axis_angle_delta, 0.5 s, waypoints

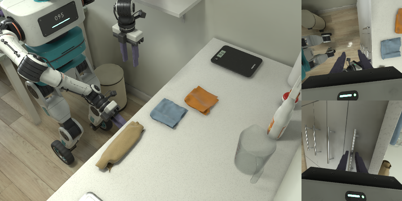R 640 -96 808, 85 3 -53, 53 2 85, 27. L 501 80 1051, 0 0 -100, 100 4 0, 50. Base. Camera 1202 -589 1837, -45 51 -74, 77 64 -3

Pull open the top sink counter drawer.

right position: 0.7 0.0 -0.7; rotation: 0.05 0.16 0.99 0.1
left position: 0.0 0.0 -0.2
